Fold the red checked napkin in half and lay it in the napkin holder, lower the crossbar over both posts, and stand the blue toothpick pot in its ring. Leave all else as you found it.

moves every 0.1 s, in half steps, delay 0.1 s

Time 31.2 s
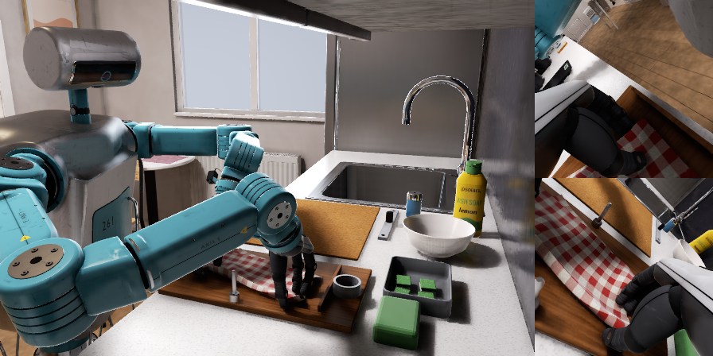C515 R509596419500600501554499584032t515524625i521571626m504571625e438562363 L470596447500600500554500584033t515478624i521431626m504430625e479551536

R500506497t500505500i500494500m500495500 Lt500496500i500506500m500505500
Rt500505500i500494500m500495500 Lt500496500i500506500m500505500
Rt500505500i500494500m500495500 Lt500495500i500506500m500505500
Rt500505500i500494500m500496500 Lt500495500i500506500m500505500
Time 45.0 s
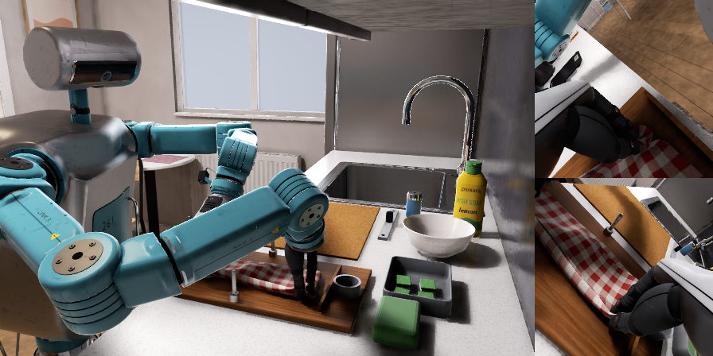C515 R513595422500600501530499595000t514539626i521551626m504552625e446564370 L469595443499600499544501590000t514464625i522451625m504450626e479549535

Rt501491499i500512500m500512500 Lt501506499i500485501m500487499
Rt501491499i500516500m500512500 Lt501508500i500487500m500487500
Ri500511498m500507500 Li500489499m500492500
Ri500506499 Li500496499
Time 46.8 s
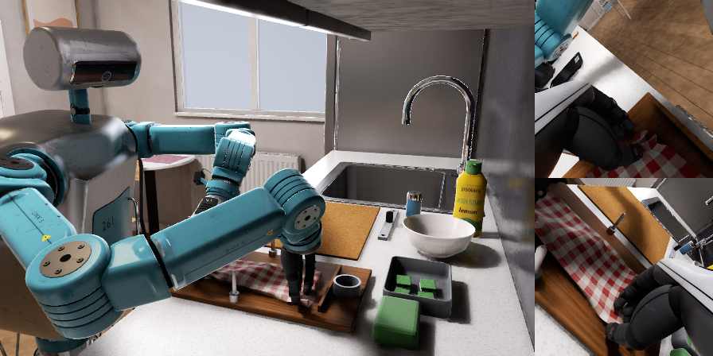C515 R511594417500600501530499595020t515529624i521564625m504564625e444563368 L468594438499600500544501590020t515471624i521435625m504435625e478549531

R495464482 L493464483
R496460488 L496460491
R499458496 L499458496e497470495
R499460498 L499460498e496462501
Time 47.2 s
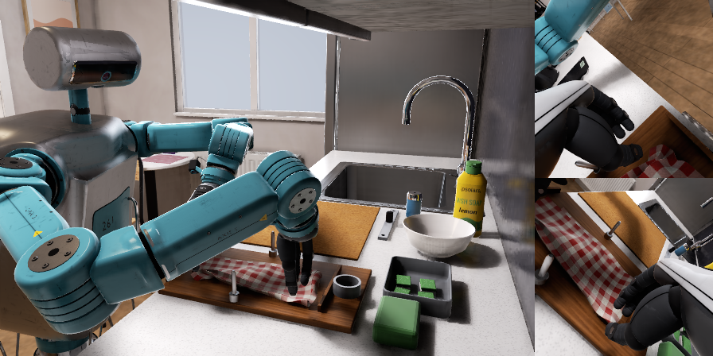C515 R510585413501600500530499595020t515529624i521564625m504564625e443560366 L466585435499600500544501590020t515471624i521435625m504435625e477544527

R498468501 L499470498e496466501
R500480500 L500480500e496476505
R500492500 L500490500
hold
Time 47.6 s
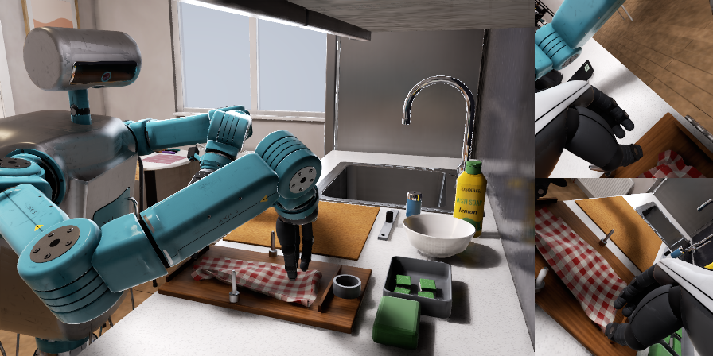C515 R510580413501600500530499595020t515529624i521564625m504564625e444558367 L466580435499600499544501590020t515471624i521435625m504435625e476539527

R500500500
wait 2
L505504511496498501500t500506500i500495500m500495500
L511508526490496502500t500508500i500492500m500492500
L522514548483494507500
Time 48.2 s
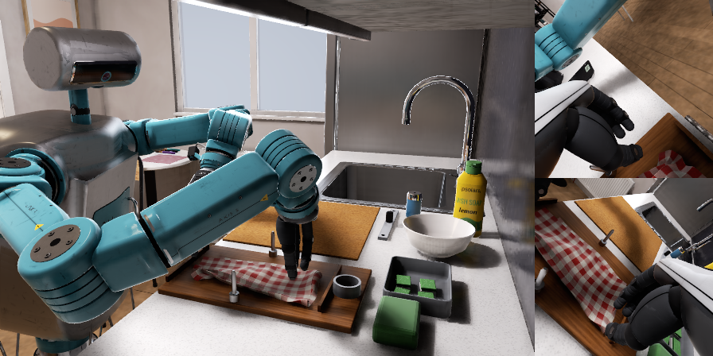C515 R510580413501600500530499595020t515529624i521564625m504564625e444558367 L466580436499600498544502590022t515471624i521435625m504434625e477539528

L528520564478492511500
L531526571478492511500m500499500e506552603
L528530568480492509500e497550597
L521534551485494506500
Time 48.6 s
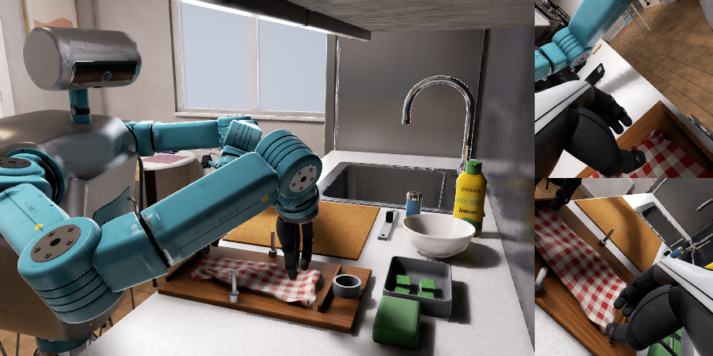C515 R510580413501600500530499595020t515529624i521564625m504564625e444557367 L472585449493598482538519591036t515478624i521427625m504427625e479550551

L515536536492496503500
L509530520
L505520511
L501510504
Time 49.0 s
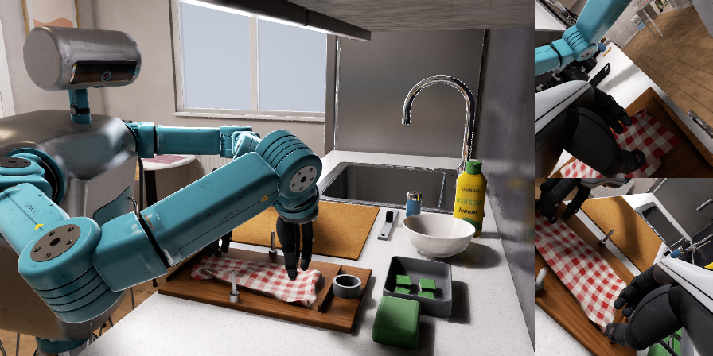C515 R510580413501600500530499595020t515529624i521564625m504564625e444557367 L475591455492597476535525590036t515478624i521427625m504427625e478556558

hold
hold
hold
L500502500
L501506502
